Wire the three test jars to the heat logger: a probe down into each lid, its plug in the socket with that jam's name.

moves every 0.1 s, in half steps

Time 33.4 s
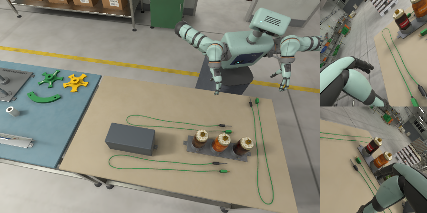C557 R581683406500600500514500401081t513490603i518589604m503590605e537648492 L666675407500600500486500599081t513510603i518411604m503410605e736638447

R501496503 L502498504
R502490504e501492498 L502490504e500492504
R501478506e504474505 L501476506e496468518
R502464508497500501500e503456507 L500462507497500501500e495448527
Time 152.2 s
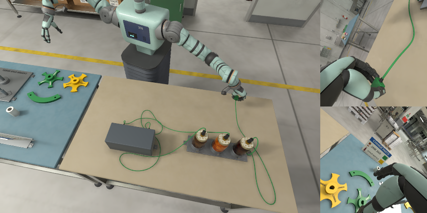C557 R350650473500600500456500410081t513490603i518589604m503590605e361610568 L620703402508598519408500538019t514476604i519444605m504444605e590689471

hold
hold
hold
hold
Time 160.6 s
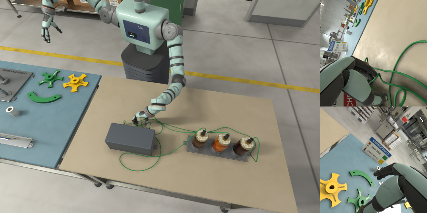C557 R350650473500600500456500410081t513490603i518589604m503590605e361610568 L476719366495596473598500482039t513487605i518435605m504434605e534700431

L500500486m499501500
L500498486i500499500
L501496484i500499500
L502498482m498502500
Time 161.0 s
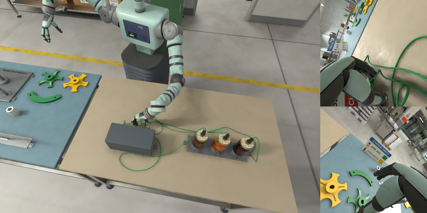C557 R350650474500600500457500410081t513490603i518589604m503590605e361610568 L476720364495596474598500481040t513487605i518435605m506433605e532698429

L501500479
L501500479
L502500478m495504500
L502500478m494505500
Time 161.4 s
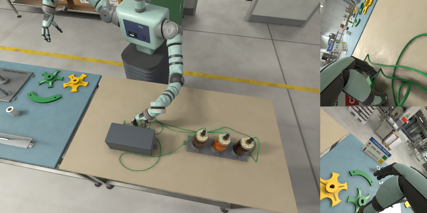C557 R350650474500600499457499410081t513490603i518589604m503590605e361610568 L476720363495596474598500480041t513487605i519434606m509432605e531697428

L500500477m492506500
L500500477i499501500
Lm491507499
Li498502500m491508499
Lm490509499
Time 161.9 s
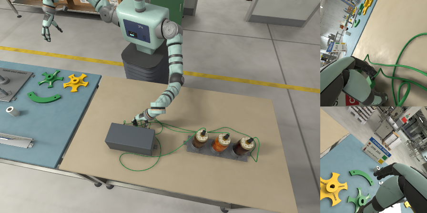C557 R350650474500600499456499410081t513490603i518589604m503590605e361610568 L476720363495596474598499478041t513487605i518434606m509432605e530696428

Lm490510499
L501500475i498503499
L502502473m490511498
Lm490512498
L501504472m489513498
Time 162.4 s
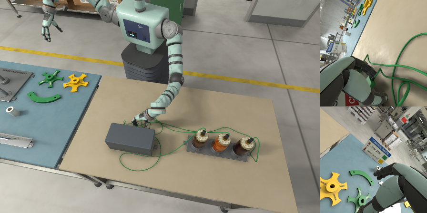C557 R350650475500600499456499410081t513490603i518589604m503590605e361610568 L476720363495596474598500478041t513487605i518434605m509432605e530696427

Lm489513498
L501500472i499503500m489514498
hold
L504500472m489515498
Lm489515497
L502502473m489516497
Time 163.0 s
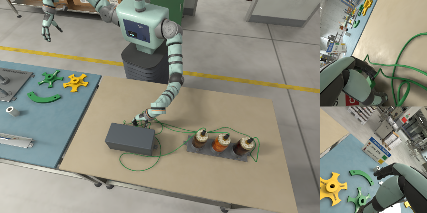C557 R350650475500600499456499410081t513490603i518589604m503590605e361609568 L476720363495596474597500478041t513487605i518434605m509432606e530696427

Li499504499m489517496
Lm490517496
Lm490518496
hold
Lm490518496
L505502473
L506504471i499503500m491519496
L505506473
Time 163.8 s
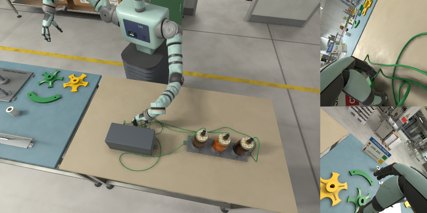C557 R350650475500600499456499410081t513490603i518589604m503590605e361609568 L476720363494596474597500478040t513487605i518435605m509432605e530696427

L504506472m491520495
L502506473m491520495
L502504473m491520495
L504502472m492520495
L506500471497490501500m492520495
L506502471i499502500
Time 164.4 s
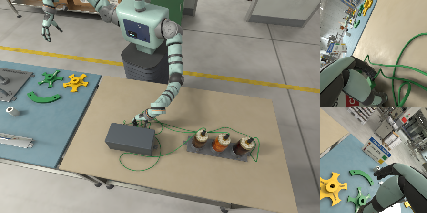C557 R350650475500600499456499410081t513490603i518589604m503590605e361609568 L476720363494596474597500478039t513487605i518436605m508433605e530696427

L505504473i499502500m492521495
Li499502500m492521494
Lm492522494
hold
Li500501500
Li500501499m492522493
L506504471
L508504472
L506506471i499500500m493523493
L504508472
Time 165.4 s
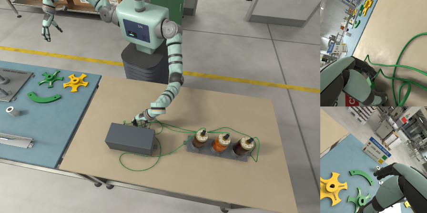C557 R350650475500600499456499410081t513490603i518589604m503590605e361609568 L475720363494596474597500478039t513487605i518436605m508434605e530696427

L502506473
L501504472
L504502472
L506500471m493522493
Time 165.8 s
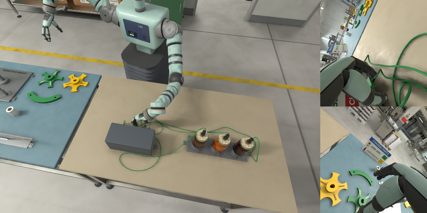C557 R350650475500600499457499410081t513490603i518589604m503590605e361609568 L475720363494596474598500478039t513487605i517436605m508435605e530696427

L506502471i500499500
L506504471i500498500
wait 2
L508506472
L511506471m493523492
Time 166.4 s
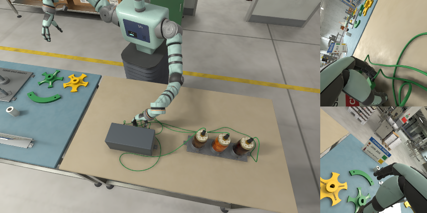C557 R350650475500600499456499410081t513490603i518589604m503590605e361609568 L475720363493596474598501478039t513487605i518435605m508434605e530696427

L508508472
L505508473
L502506473
L501502475
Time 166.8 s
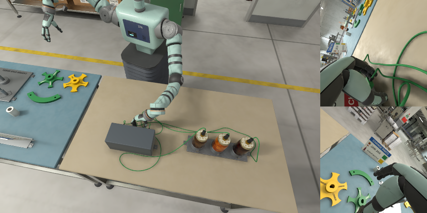C557 R350650474500600499456499410081t513490603i518589604m503590605e361609568 L475720362494596474598500478039t513487605i518435605m505436604e530696427

L508496476
L511494474
L512496472i500501500m497521494
L511498474
Lm497521494
L510500473
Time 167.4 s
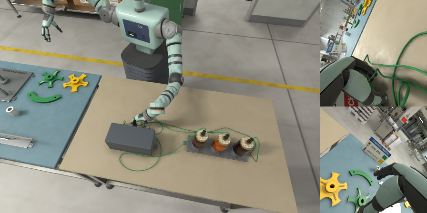C557 R350650475500600499456499410081t513490603i518589604m503590605e362609568 L475720363494596473598500478039t513487605i518435605m503436605e530696428

hold
Lm497521493
L509498478t500502500i500497500m496518494
L509498501t500508500i500492500m494512496
L510494525t500511500i500489500m493507497
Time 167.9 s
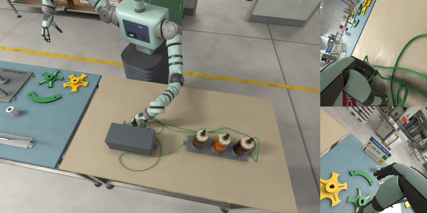C557 R349650473500600500457500410081t513490603i518589604m503590605e361609568 L475721364495596473598499479044t513491605i517431605m497437605e531698429

L510476532i500491500m495504498
L510452537i501492500m498501498
L514426546i501495500m499502498e528496501
L518414554i500498500m501494500e533486497
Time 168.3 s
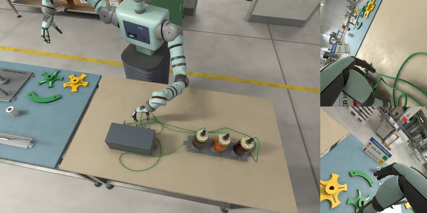C557 R350650472500600500457500410081t513490603i518589604m503590605e361610568 L477712370495596473598500482055t513497605i518422605m496437603e538699431

L517416556i500501500m504488502e538478495
L515422556m506489502
L513426558m505493501
L514426565m504497500
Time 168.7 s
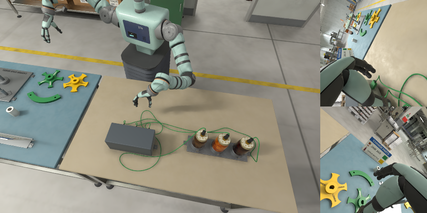C557 R350650472500600500456500410081t513490603i518589604m503590605e361610568 L481693385495596472598500482061t513498605i518423605m502425605e548693430

L514432568
L512440564e533468497
L510454549e521476497
L506470532
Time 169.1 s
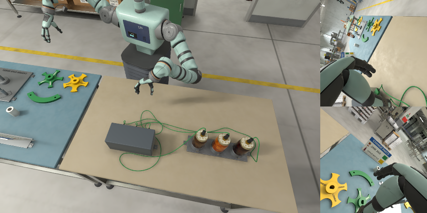C557 R350650473500600500456500410081t513490603i518589604m503590605e361610568 L483682396495596472598500482062t513498605i518423605m503424605e556686429

L504486517
L501494506
hold
hold
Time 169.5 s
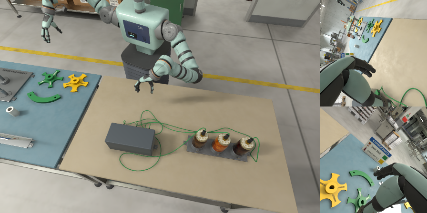C557 R350650473500600500456500410081t513490603i518589604m503590605e361610568 L483681397495596473598500482062t513498605i518423605m503424605e557684429

hold
hold
hold
L501498503
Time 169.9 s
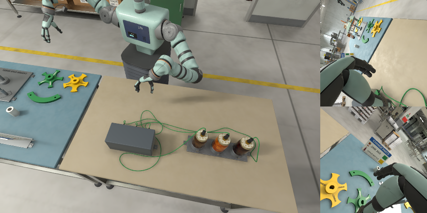C557 R350650473500600500456500410081t513490603i518589604m503590605e361610568 L483681398495596473598500482062t513498605i518423605m503424605e557684429

hold
hold
hold
hold
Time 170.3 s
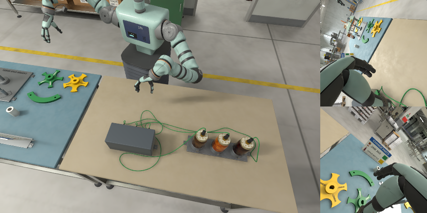C557 R350650473500600500456500410081t513490603i518589604m503590605e361610568 L483681398495596473598500482062t513498605i518423605m503424605e557685429

done
